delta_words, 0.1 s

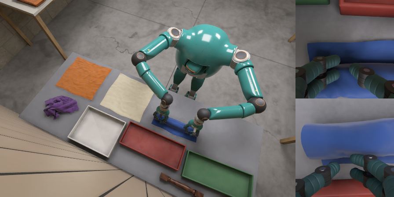R 110 1060 320, -10 97 -24, 91 0 -40, 13, tips 0 -15 145, 12 16 147, -12 15 147. L 315 1060 231, -10 97 -23, -91 0 41, 13, tips 0 15 145, 12 -15 147, -12 -14 147. Base. Camera 1116, 2 91 42, 100 -2 0

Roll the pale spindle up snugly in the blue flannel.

R left 2 down 3 near 3 tipaway 0 open 2t500500500i500502501m500500500 L left 2 down 2 near 5 tipaway 0 open 1t500500500i500500499m500498500 B500500500
